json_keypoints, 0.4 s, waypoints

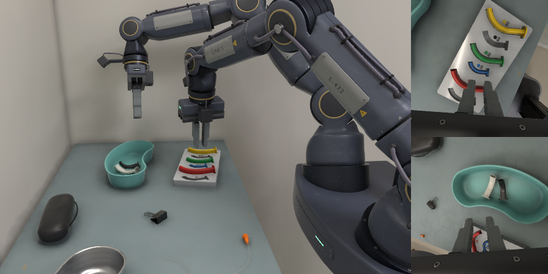R 554 -324 162, -2 40 -91, 10 -91 -40, 20. L 388 -272 94, 0 -12 -99, -97 -24 2, 12. Camera 478 670 453, -10 -93 -34, -99 11 1
{"right": {"points": [555.7, -372.9, 271.8, 551.8, -306.4, 170.0, 555.8, -342.4, 154.0]}, "left": {"points": [387.2, -257.9, 213.5, 371.8, -275.8, 94.7, 403.3, -268.1, 93.9]}}

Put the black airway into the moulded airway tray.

{"right": {"points": [593.1, -325.9, 213.4, 589.9, -302.6, 94.1, 596.6, -341.6, 92.8]}, "left": {"points": [434.9, -159.5, 244.4, 422.5, -234.3, 150.0, 454.0, -227.7, 146.2]}}
